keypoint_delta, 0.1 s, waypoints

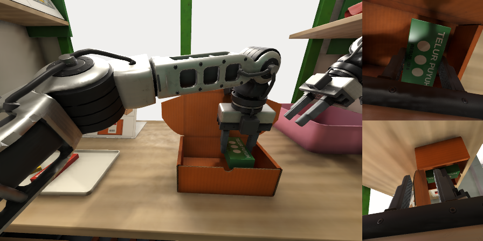R 314 133 368, -59 81 3, -6 0 -100, 38. L 145 204 326, 1 98 18, 100 0 -6, 55. Base. Head 6 21. Camera 290, 0 36 93, 100 0 0

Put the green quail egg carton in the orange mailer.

R500499500500501500501502500 L500516500491500501510500499 B500500500 E499501
